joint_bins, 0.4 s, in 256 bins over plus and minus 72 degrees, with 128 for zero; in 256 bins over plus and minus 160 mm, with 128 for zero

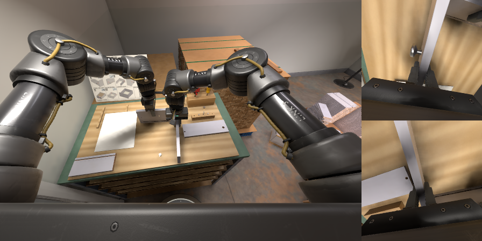R joints 95 -8 -116 74 -66 11 -10, 530 20 956, 0 0 -100, -5 100 0, 15. L joints 101 12 -126 77 -59 17 -109, 601 162 977, 0 0 -100, -100 -7 0, 16. Torso joints 826. Base. Head 0 52. Camera 125 0 1515, 62 0 -79, 0 -100 0

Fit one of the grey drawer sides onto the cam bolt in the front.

128 128 128 129 128 127 129 69 128 128 128 129 128 128 128 0 128 128 128 128 128 128
